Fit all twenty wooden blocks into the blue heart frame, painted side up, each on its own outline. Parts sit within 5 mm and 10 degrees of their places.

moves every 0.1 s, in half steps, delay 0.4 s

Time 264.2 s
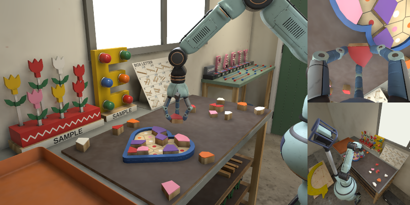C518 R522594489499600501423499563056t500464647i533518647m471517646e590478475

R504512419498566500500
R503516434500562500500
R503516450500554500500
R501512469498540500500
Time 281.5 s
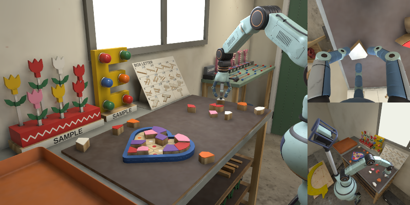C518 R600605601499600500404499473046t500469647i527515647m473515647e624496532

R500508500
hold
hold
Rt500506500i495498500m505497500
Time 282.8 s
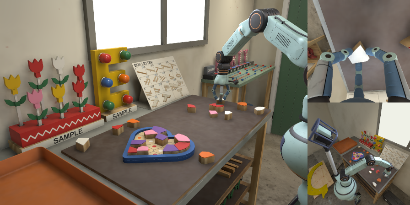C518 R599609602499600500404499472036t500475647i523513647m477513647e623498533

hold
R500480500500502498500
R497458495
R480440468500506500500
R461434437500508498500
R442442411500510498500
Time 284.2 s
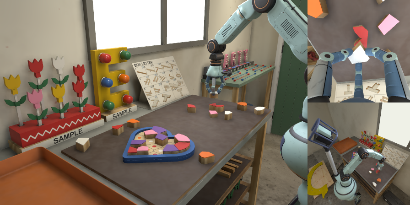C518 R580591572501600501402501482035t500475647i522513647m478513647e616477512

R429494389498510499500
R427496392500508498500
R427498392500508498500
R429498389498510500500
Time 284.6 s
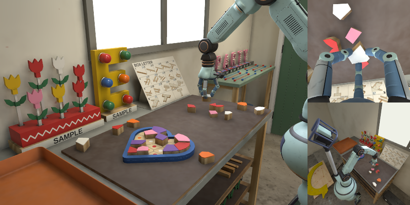C518 R565588548502600500401502489035t500475647i522513647m478513647e611472499

R429500391498510500500
R427502390498508500500
R427504390498508499500
R429506389500510498500
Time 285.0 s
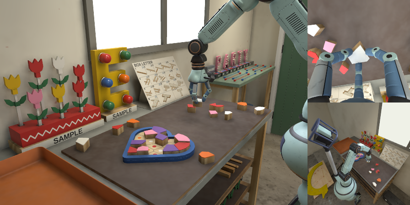C518 R549587524504600500400504496035t500475647i522513647m478513647e605471489

R427508392500510500500
R427510392498508500500
R429512391498508499500
R429516389500508498500
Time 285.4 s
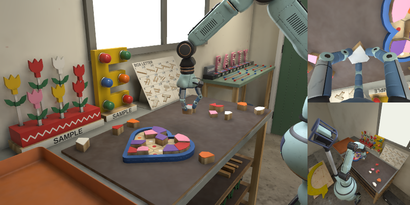C518 R533588499505600499400505503035t500475647i522513647m478513647e597473479

R430520395500508500500
R440522409498508500500
R452524427498508500500
R469524454500506500500
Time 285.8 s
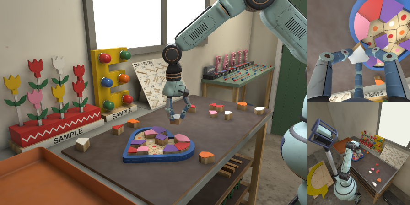C518 R518589475506600499401506510035t500475647i522513647m478513647e586480469

R484522475
R493512489
R498502499499500502500
hold
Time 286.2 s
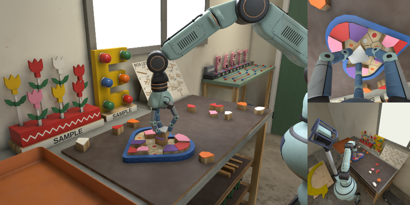C518 R505594455507600499402507516035t500475647i522513647m478513647e576490460

R500500502i493497497m506495497
R500502500
R500510500500502500500
R499520502
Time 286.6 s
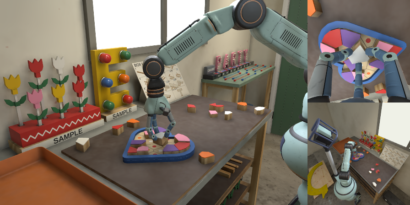C518 R502597452507600499402507518035t500475647i522513647m478513647e574493458

R499530502
R498532500
R500530500
R502522500
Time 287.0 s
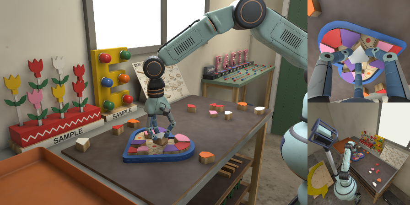C518 R502598452506600498402507518035t500475647i522514646m477512647e574494458

R504514499
R505504497i495496498m508496497
hold
hold
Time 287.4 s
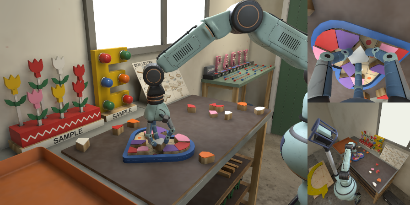C518 R502604452507600498402507518035t500475647i521514646m477512647e572497458

hold
Rt500503499i497498499m504498499
Rt500501500i499500500m500499500
Rt500498500i502501500m498501500
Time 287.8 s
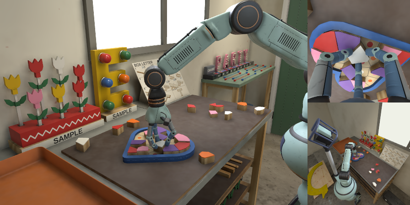C518 R503606452506600498402507518035t500476646i522514646m477513646e572497458

Rt500496500i503502500m496502500
Rt500496500
Rm498501500
Rt500498500i501500500
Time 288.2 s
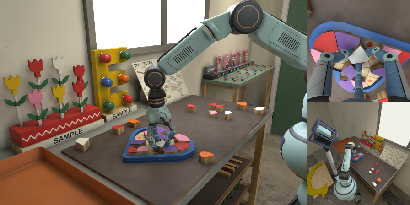C518 R503606452506600498402507518036t500475647i523514647m476513647e572497458

hold
R502500500
R508500500
R510500500i501500500
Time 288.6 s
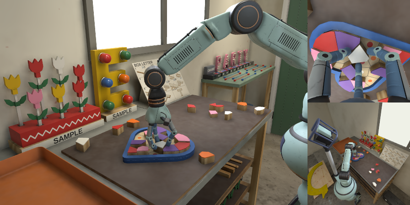C518 R503606451506600498402507518044t500471647i525516646m473515647e572497458

R508500498
R504500499
R502498500
R502492500
R502486500
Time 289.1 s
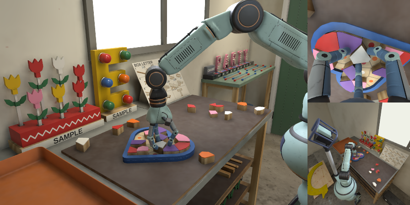C518 R504606451506600498402507518044t500470647i526515646m473515647e573496458

R500484500
R500486500
R500490500
hold
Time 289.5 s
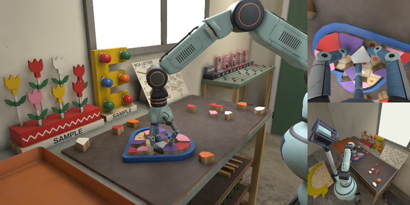C518 R505605451506600498402507518045t500470647i526515647m473515647e573495458

hold
hold
R507484496502508500500t500498500i501500500m499501500
R523472493502520501500
